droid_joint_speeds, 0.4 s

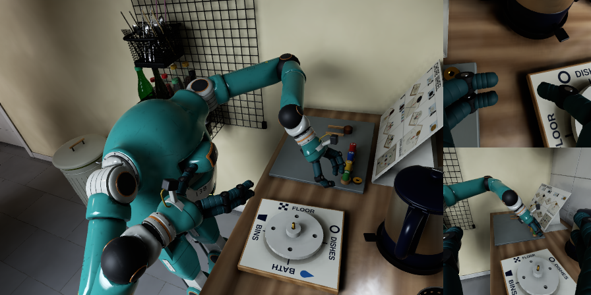R joints 31 56 32 122 130 -72 65, 344 -217 353, 22 97 -7, 98 -22 4, 126, tips 0 -75 146, 12 74 147, -12 74 147. L joints 94 63 -75 120 -123 69 -12, 538 108 111, 62 -16 -76, -17 -98 6, 41, tips 0 31 133, 12 -27 130, -12 -28 130. Torso joints 471. Base. Camera 616 -606 777, -43 68 -59, 89 44 -15

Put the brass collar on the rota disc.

[0.00, 0.00, 0.00, 0.00, 0.00, 0.00, 0.00, 0.00, 0.000, 0.000, 0.000, 0.000, 0.000, 0.000, 0.000, 0.000, 0.000, 0.03, 0.12, -0.14, -0.64, 0.64, -0.06, -1.14, 0.67, 0.000, -0.008, -0.014, 0.000, 0.000, 0.000, 0.000, 0.000, 0.000, 0.000, 0.000, 0.000, 0.000]
